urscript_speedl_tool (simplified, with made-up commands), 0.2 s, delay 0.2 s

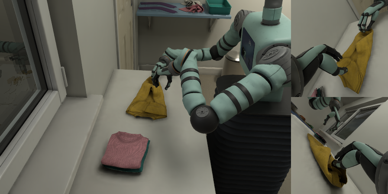R 59 693 1152, -37 70 -60, -37 -71 -60, 6, tips 13 30 105, 18 48 105, 3 49 105. L 80 615 956, -7 100 4, 87 7 -49, 31, tips 12 -18 104, 18 -61 105, 3 -62 105. Base. Camera 1542, 1 58 82, 100 -1 0

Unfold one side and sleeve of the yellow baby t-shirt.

right: speedl(in_tool([0.000, 0.000, 0.000, 0.00, 0.00, 0.00]), a=5)
right: rq_move(255)
right: set_thumb([0.000, 0.014, 0.001])
right: set_index([0.000, -0.013, -0.003])
right: set_middle([0.000, -0.015, 0.001])
left: speedl(in_tool([0.000, 0.000, 0.000, 0.00, 0.00, 0.00]), a=5)
left: rq_move(157)
left: set_thumb([0.000, 0.000, 0.000])
left: set_index([0.000, 0.000, 0.000])
left: set_middle([0.000, 0.000, 0.000])
set_base([0.000, 0.000, 0.00])
